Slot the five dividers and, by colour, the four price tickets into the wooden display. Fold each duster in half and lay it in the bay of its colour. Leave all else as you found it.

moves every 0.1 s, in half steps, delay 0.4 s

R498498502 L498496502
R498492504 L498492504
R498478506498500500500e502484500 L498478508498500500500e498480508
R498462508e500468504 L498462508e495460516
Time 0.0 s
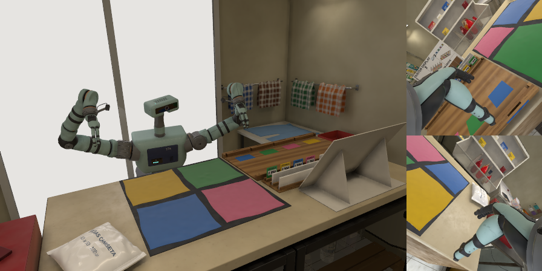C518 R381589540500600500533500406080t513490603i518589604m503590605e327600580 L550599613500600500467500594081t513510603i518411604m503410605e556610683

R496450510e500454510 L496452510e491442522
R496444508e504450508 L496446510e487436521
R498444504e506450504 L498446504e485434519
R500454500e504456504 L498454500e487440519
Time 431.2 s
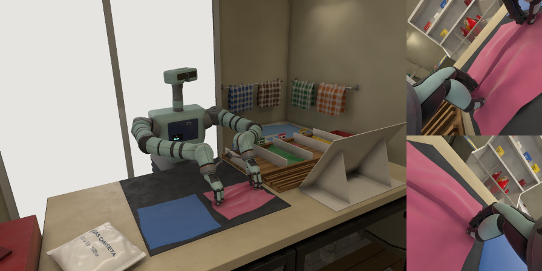C518 R511642488500600498538498408000t513535603i517547604m503547604e436597546 L552642518503600492462508592023t513479603i518443605m504443605e567608613

Lt500497500i500505499m500503499
Lt500486498i500511498m500506498
Lt501477495i499516496m500509498
Li499511497
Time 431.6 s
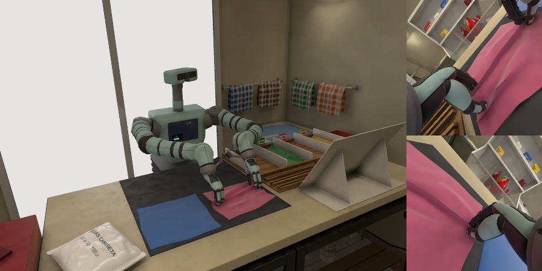C518 R511642488500600498538498408000t513535603i517547604m503547604e436597546 L551642519503600492462508592035t514486603i518439605m504438605e568608613

L500498502t501491498i500505499
Lt499516504i501485503m500492502
Lt499521504i501482503
Lt499517503i501485502
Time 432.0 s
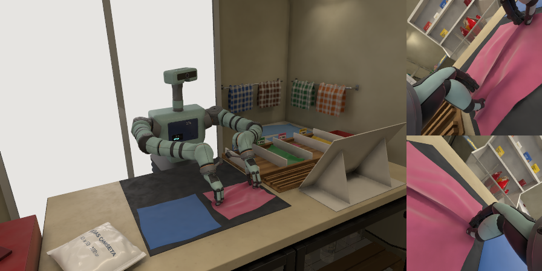C518 R511642489500600498538498408000t513535603i517547604m503547604e436597546 L551642519503600493462508592017t513475602i517448603m504444604e568608613

Lt499513502i500497500
Lt499510501i500502500
L500494502506500502500t499510501i500503500
L500486500512500505500t499510501
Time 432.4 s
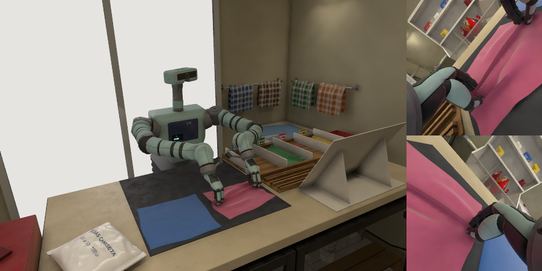C518 R511642488500600498538498408000t513535603i517547604m503547604e436597546 L551642519503600492462508592022t513476603i518440605m504441605e568608613

L500480498514500505500t500504501
L500480496514500505500t500497500i500503500m500502500
L500484494510500504500t501489500i500506500m500505500
L500488494t500486499m500505500
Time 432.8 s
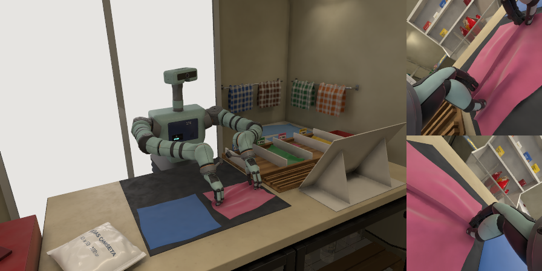C518 R511642488500600498538498408000t513535603i517547604m503547604e436597546 L551641519502600494462506592034t513485605i518437606m504439605e568607613

L502492496t500493499i500506500m500505500
L504494496t500493500i500505500m500505500
L502494496t501494498i499505498m500502499
L500496496498500498500t501500500i500502500m500501500
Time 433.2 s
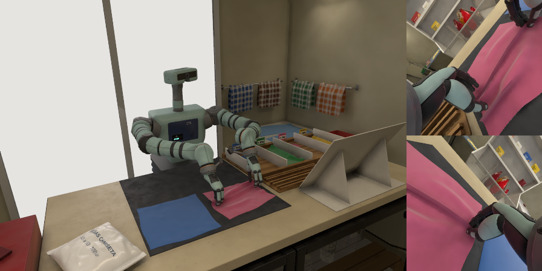C518 R511642488500600498538498408000t513535603i517547604m503547604e436597546 L552638518498600504462496592032t512486605i518441606m504440605e564603609

L500498496496500498500t500497499i500502499m500501499
L502498498494500498500t501487496i500509497m500505498
Lt500501500i500499500m499500500
Lt500493498i500504499m500502500
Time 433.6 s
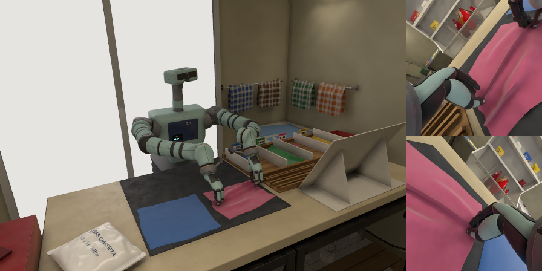C518 R511642488500600498538498408000t513535603i517547604m503547604e436597546 L553637516498600504462495592016t513475605i518447605m504446605e562603608

L498498502t499506502i500495502m500498501
hold
Lt500507502i500494502m500497501
L498496506498500500500t500506501i500495501m500497501
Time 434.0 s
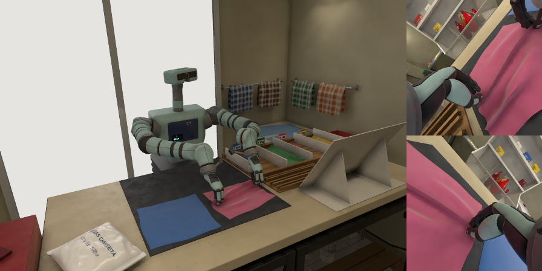C518 R511642488500600498538498408000t513535603i517547604m503547604e436597546 L553638515500600501462499593004t514468602i518453603m503449604e562603608

L498496508496500498500
hold
L498498506498500500500t500501500m500499500
L498502506498500500500
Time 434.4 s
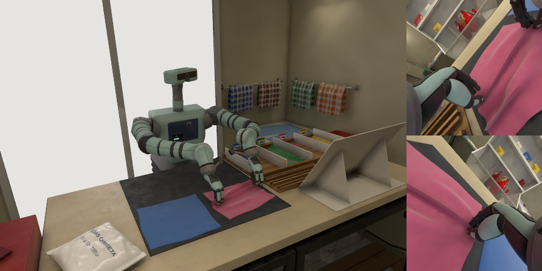C518 R511642488500600498538498408000t513535603i517547604m503547604e436597546 L553638515500600501462499593013t513473604i518448605m503447605e562603608

L498506504
L498508502498500500500
L498510502
L500508504
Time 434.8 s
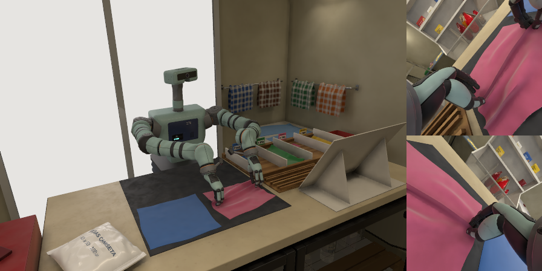C518 R511642488500600498538498408000t513535603i517547604m503547604e436597546 L553638516501600499462501593020t513477605i518445606m503445606e564604609

L500508504
hold
L498500502
hold
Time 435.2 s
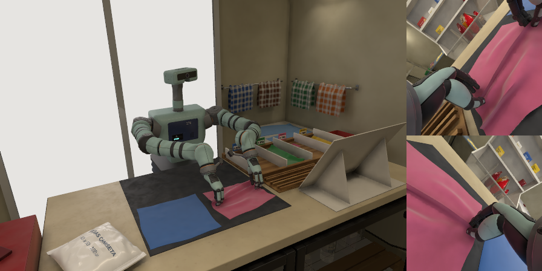C518 R511642488500600498538498408000t513535603i517547604m503547604e436597546 L553640516501600498462502593020t513477605i518444606m503444606e564605610

hold
L500498504502500500500t500498500i500504500m500502500
Lt500495500i500507500m500506500
Lt500495500i500507499
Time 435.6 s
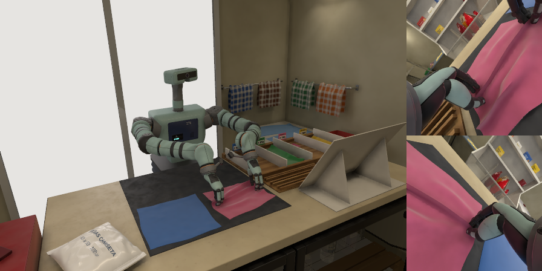C518 R511642488500600498538498408000t513535603i517547604m503547604e436597546 L553642516501600498462502593020t513477605i518444606m503444606e564606610

Lt500495500i500509499m500506500
Lt500495500i500508499m500506499
Lt500495500m500506500
Lt500495500i500506500m500506500
Lt500494500i500505499m500506500
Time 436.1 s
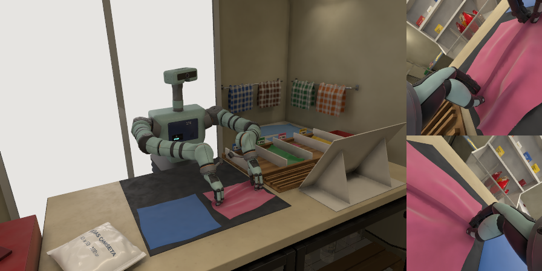C518 R511642488500600498538498408000t513535603i517547604m503547604e436597546 L553642516501600499462501593012t513473605i518449606m503448606e564606610

L498498502t500493499i500506498m500506499
Lt500496499m500506499
Lt500491497i499505498m500503498
Lt501487496i498507498m501504498
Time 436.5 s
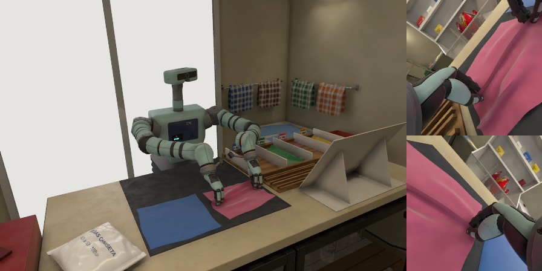C518 R511642488500600498538498408000t513535603i517547604m503547604e436597546 L553642516501600499462501593002t513470605i518456606m503454606e564606610

Lt501485495i498508497m501504497
hold
hold
hold
hold
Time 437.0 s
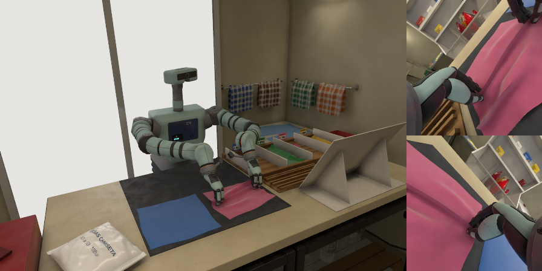C518 R511642488500600498538498408000t513535603i517547604m503547604e436597546 L553642516501600499462501593000t513469606i518457606m503458606e564606610

R498492504 L500494502t502481493i499511496m500507497
R498488504 L500490502t502477491i499514494m500508496
R498484506 L498484504t503476490
R496480508502500500500 L498480504t503476490
R496476508 L500478502i501514494
R496476508 L500476502
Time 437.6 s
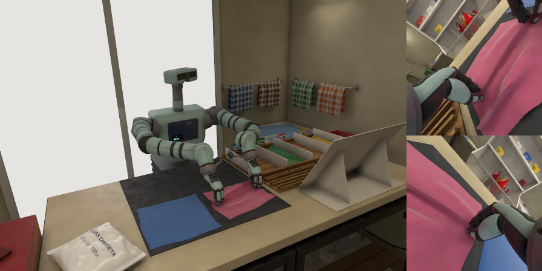C518 R511642488500600498538498408000t513535603i517547604m503547604e435597546 L553641516501600499462501593000t512469605i517457606m504457606e564606610

R494476510 L498474502
R494476510 L498476502
R494478508 L500478502
R496480508 L500480502
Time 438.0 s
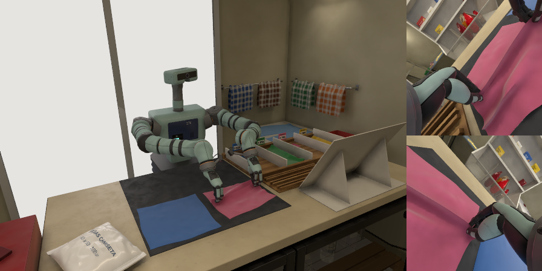C518 R511638489500600499538499408000t513535603i517547604m503547604e435595546 L553638516501600499462501593000t511469605i515458605m502458606e564604609

R496484508 L500484504
R496486508 L500488504
hold
L498494502
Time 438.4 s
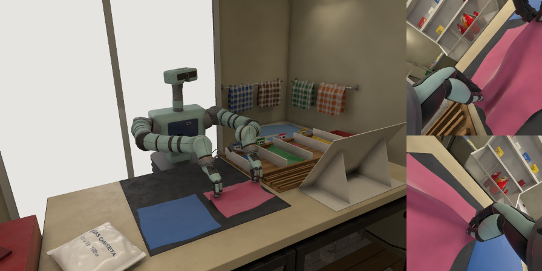C518 R510634491500600499538499408000t513535603i517547604m503547604e433593545 L553634516501600499462501593000t513469605i517458606m502458605e564602609

hold
hold
hold
hold
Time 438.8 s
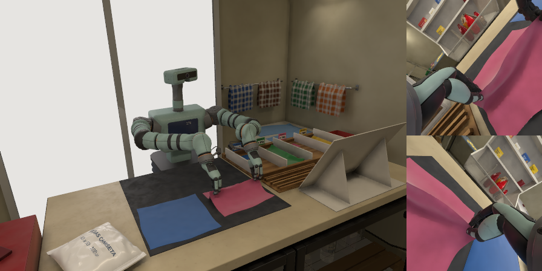C518 R510632491500600499538499408000t513535603i517547604m503547604e432592545 L553632516501600499462501593000t513468605i517457606m502458605e564601609

hold
hold
hold
hold
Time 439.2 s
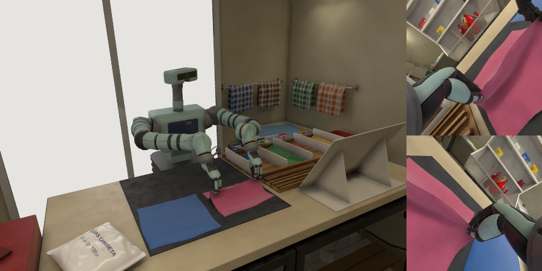C518 R510632491500600499538499408000t513535603i517547604m503547604e432592545 L553631515501600499462501593000t513468605i517457606m502459605e563601609

hold
hold
hold
hold
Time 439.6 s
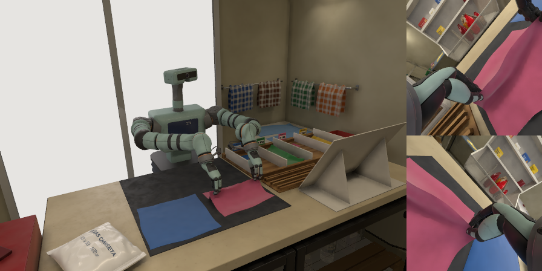C518 R510632491500600499538499408000t513535603i517547604m503547604e432592545 L553631515501600499462501593000t513468605i517457606m502459605e563601609

hold
hold
hold
hold
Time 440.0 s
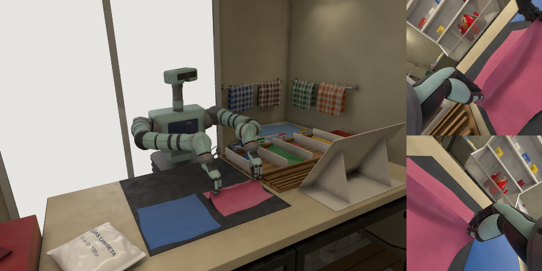C518 R510632491500600499538499408000t513535603i517547604m503547604e432592545 L553631515501600499462501593000t513468605i517457606m502459605e563601609

R498484506 L498486506500498500500
R496472508500498500500 L496474508500496500500
R496468508500496500500 L496466510500496500500
R496466508 L493466512502496500500
R494464510502496500500 L493466512502496500500
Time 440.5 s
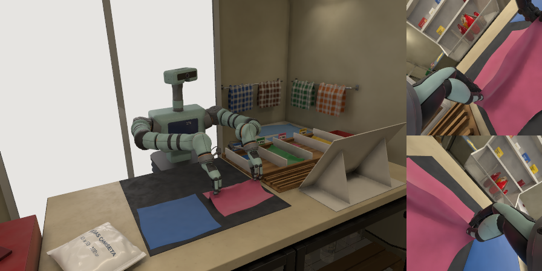C518 R510631492500600500538499408000t513535603i517547604m503547604e432592545 L553631516501600499462501593000t513468605i517457606m502459605e563601609

R494464510502494500500 L491462512500496500500
R491460512500492500500 L489458514500494500500
R489456512500492500500 L487456517500494500500
R485454511500490500500 L481454521500494500500
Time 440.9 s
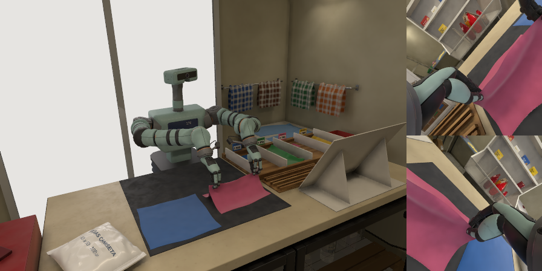C518 R509625493500600500540500408000t513535603i517547604m503547604e431589545 L552625517501600500459500591000t513468605i517457606m502459605e563598609

R483454511500488500500 L477454523500492500500e494468498
R480456507500486500500 L471456523500490500500
R476460505500484500500 L465460522502488500500
R472464499500480500500 L457464520504484502500
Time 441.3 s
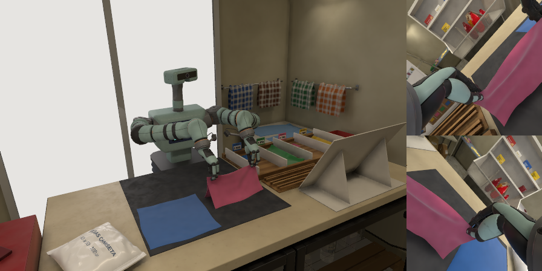C518 R507616494500600500546500411000t513535603i517547604m503547604e429585545 L550616520501600500455501589000t513468605i517457606m502459605e564593609

R468464493500478500500 L449464518504482502500
R465468488500478500500 L441468517504480502500
R463472488500476500500 L437470519504478502500
R465478488500476500500 L437476517506478502500
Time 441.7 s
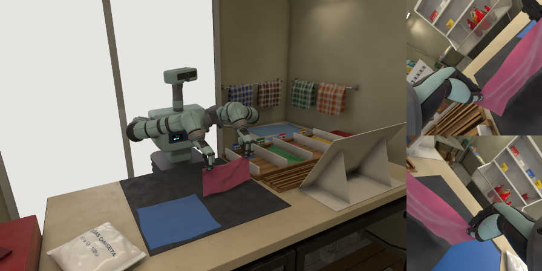C518 R503607495500600500556500417000t513535603i517547604m503547604e424582545 L543607524500600500448500585000t513468605i517457606m502459605e563586609

R466482490502478500500 L439480517504480504500
R468484491500478500500 L443484517504480504500
R472486493500478500500 L445488515504482504500
R476490493500478500500 L447490514504482504500
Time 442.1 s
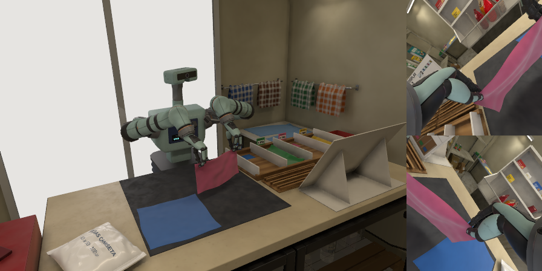C518 R495601492500600500570500429000t513535603i517547604m503547604e419581544 L530601528498600503435497576000t513468605i517457606m502459605e555578606

R476490495500480500500 L449490514504482504500
R478490495500482500500 L451490512502484502500
R480492497500482500500 L455492512502486502500
R482494499500484500500 L461492510502488504500
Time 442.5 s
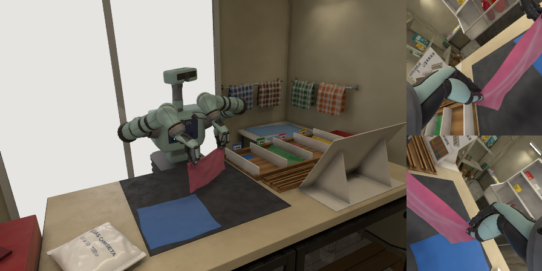C518 R488599489501600500581500442000t513535603i517547604m503547604e415582544 L517599530495600505424493565000t513468605i517457606m502459605e545571603

R486494497500486500500 L464494508502488504500
R488494497500486502500 L468496508502490502500
R488496499500488502500 L472496509500490502500
R488496501498488500500 L472496509500490502500
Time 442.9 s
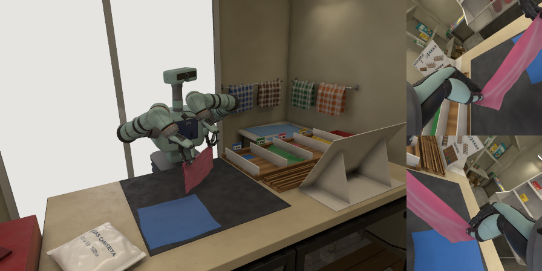C518 R484597488501600500589500454000t513535603i517547604m503547604e415583544 L506597532492599506417490555000t513468605i517457606m502459605e535566602

R490496502498490500500 L474496507500492502500
L486496505
R500496504500498500500
hold
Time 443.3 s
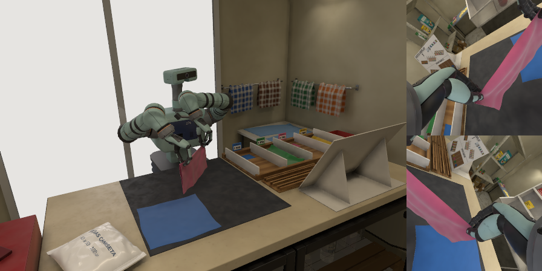C518 R480597486500600501593500463000t513535603i517547604m503547604e416582544 L499597533489599506413487548000t513468605i517457606m502459605e528564601

L502498504
hold
hold
L502496506
